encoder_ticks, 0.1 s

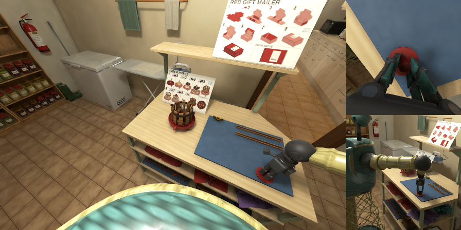R joints 124 68 32 129 84 63 15, 530 -365 46, 0 0 -100, 66 -75 0, 27. Torso joints 710. Base. Camera 127 27 712, 68 25 -69, 34 -94 0
3463,2823,2413,3515,2999,2760,2220,27,710,0,0,2048

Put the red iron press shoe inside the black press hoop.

3469,2823,2415,3516,3004,2764,2219,0,710,0,0,2048
